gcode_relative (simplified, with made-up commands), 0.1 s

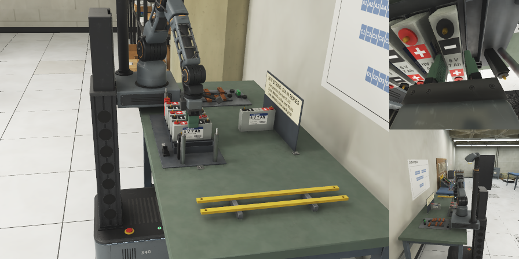R 166 -431 103, 0 0 -100, -1 -100 0, 41. Base. Camera -141 -1825 739, 20 88 -42, 98 -21 4

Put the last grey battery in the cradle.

G91 G1 X5.9 Y1.8 Z16.3 A0.0 B0.0 C0.0 S53.9
